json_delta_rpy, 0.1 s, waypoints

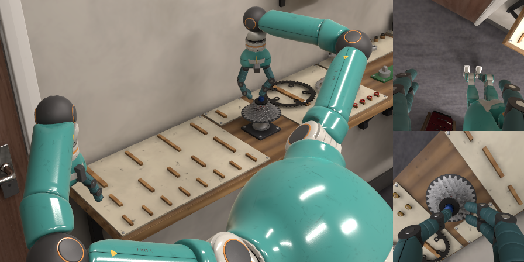R 392 -568 976, 0 0 -100, 85 52 0, 20, tips 0 -19 146, 12 18 147, -12 18 147. L 399 252 1105, 0 0 -100, 0 -100 0, 126, tips 0 75 145, 12 -74 147, -12 -74 147. Base. Camera -330 964 1913, 44 -72 -53, -87 -50 -5

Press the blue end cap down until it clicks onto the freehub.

{"right": {"position": {"x": -12.2, "y": -6.8, "z": 12.9}, "rotation": {"roll": 0.2, "pitch": -0.5, "yaw": 0.0}, "grip": 0.33, "thumb": {"thumb_x": 0.0, "thumb_y": -12.2, "thumb_z": 0.4}, "index": {"index_x": 0.0, "index_y": 9.9, "index_z": 0.0}, "middle": {"middle_x": 0.0, "middle_y": 10.0, "middle_z": 0.0}}, "left": {"position": {"x": -0.1, "y": -0.1, "z": 0.5}}, "base": {"forward": 0.1, "left": 0.3, "turn_left": 0.0}}
